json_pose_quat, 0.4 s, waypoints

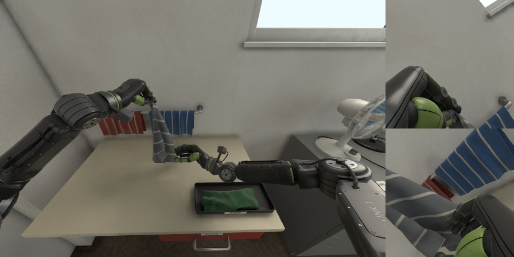R 509 66 968, -8 99 -7, 100 8 0, 35, tips 15 22 125, 21 72 126, 4 72 125, -13 73 121, -27 75 109. L 560 149 1197, 68 -31 -66, -60 27 -75, 0, tips 12 -43 124, 22 -48 125, 2 -48 126, -13 -47 122, -28 -49 109. Base. Head 0 34. Camera 112 1 1380, 82 0 -57, 0 -100 0
{"right": {"position": [0.509, 0.066, 0.968], "rotation": [0.498, -0.498, -0.538, -0.463], "gripper": 0.035, "thumb": [0.015, 0.022, 0.125], "index": [0.021, 0.072, 0.126], "middle": [0.004, 0.072, 0.125], "ring": [-0.013, 0.073, 0.121], "little": [-0.027, 0.075, 0.109]}, "left": {"position": [0.560, 0.149, 1.197], "rotation": [0.223, -0.495, 0.766, -0.345], "gripper": 0.000, "thumb": [0.012, -0.043, 0.124], "index": [0.022, -0.048, 0.125], "middle": [0.002, -0.048, 0.126], "ring": [-0.013, -0.047, 0.122], "little": [-0.028, -0.049, 0.109]}, "base": [0.000, 0.000, 0.000], "head": [-0.002, 0.602]}

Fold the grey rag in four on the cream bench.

{"right": {"position": [0.514, 0.096, 0.968], "rotation": [0.541, -0.436, -0.598, -0.400], "gripper": 0.036, "thumb": [0.015, 0.021, 0.125], "middle": [0.004, 0.073, 0.125]}, "left": {"thumb": [0.018, -0.071, 0.110], "index": [0.019, -0.032, 0.118], "middle": [0.005, -0.040, 0.121], "ring": [-0.013, -0.048, 0.122], "little": [-0.028, -0.050, 0.109]}}
